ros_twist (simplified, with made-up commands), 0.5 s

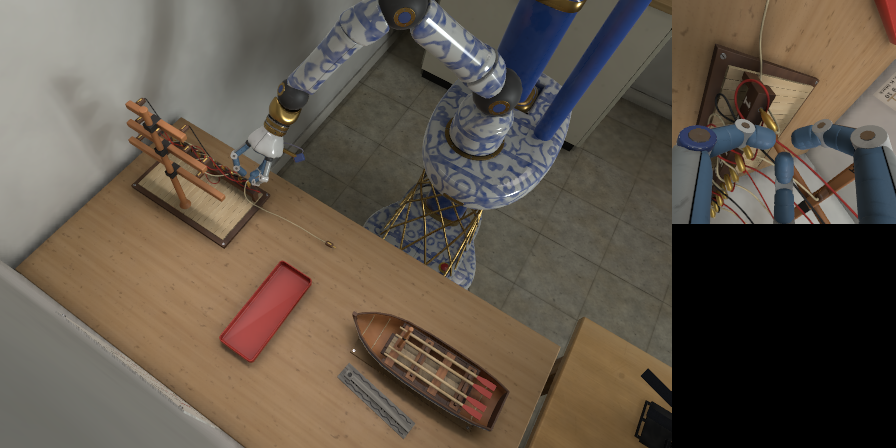R 488 -433 114, 64 -13 -76, 76 -3 65, 18, tips 0 -17 132, 15 8 132, -14 8 132. Base. Camera 964 77 1152, -42 -21 -88, -54 84 6

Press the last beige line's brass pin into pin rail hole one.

twist: {linear: {x: 0.003, y: -0.001, z: 0.011}, angular: {x: -0.01, y: 0.93, z: 0.47}}
gripper: {position: 0.013}
thumb: {thumb_x: 0.000, thumb_y: 0.007, thumb_z: 0.000}
index: {index_x: -0.004, index_y: -0.002, index_z: 0.000}
middle: {middle_x: 0.005, middle_y: -0.003, middle_z: 0.000}
cmd_vel: {linear: {x: 0.000, y: 0.000}, angular: {z: 0.000}}
